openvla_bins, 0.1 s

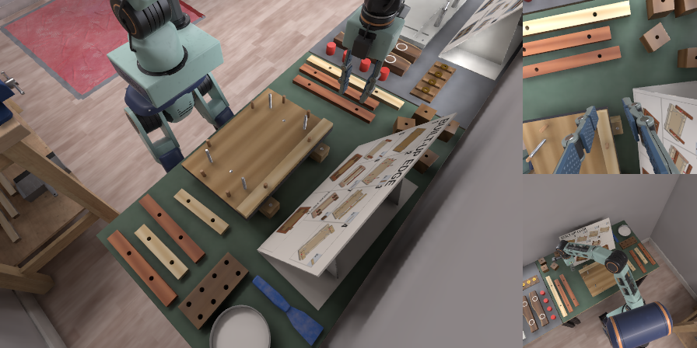R 232 -211 708, 6 48 88, 80 50 -33, 44. Base. Camera 706, -5 -49 -87

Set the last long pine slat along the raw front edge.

128 128 128 128 128 128 82 127 141 129
